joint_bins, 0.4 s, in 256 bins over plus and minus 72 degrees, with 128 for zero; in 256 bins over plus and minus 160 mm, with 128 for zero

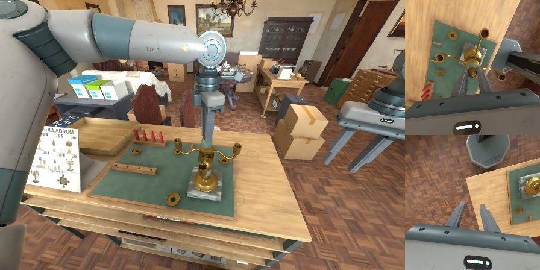R joints 140 69 -116 126 116 -98 84, 417 -378 1148, 0 0 -100, 49 87 0, 46. L joints 121 17 -100 101 -61 84 11, 521 3 1155, 0 0 -100, -93 -36 0, 25. Torso joints 704. Base. Camera 142 2 1443, 80 3 -60, 4 -100 0

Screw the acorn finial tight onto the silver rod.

128 128 128 128 128 128 128 92 119 129 140 128 121 137 53 0 129 128 128 128
